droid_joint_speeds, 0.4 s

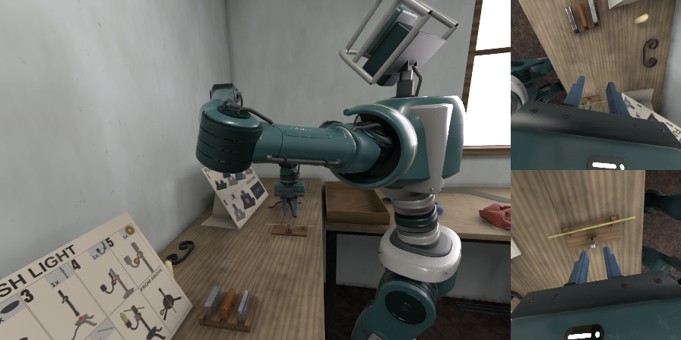R joints 85 8 -102 97 -96 78 -28, 377 40 95, 0 -1 -100, -88 -47 0, 28. L joints 122 73 -101 116 -72 104 -45, 363 327 322, -1 0 -100, 100 0 -1, 40. Torso joints 473. Base. Camera -128 755 498, 66 -70 -25, -74 -67 -7

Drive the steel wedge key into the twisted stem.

[-0.12, -0.07, -0.06, -0.17, -0.04, -0.06, -0.03, 0.75, 0.00, 0.00, 0.00, 0.00, 0.00, 0.00, 0.00, 0.63, 0.000, 0.000, 0.000, 0.000]
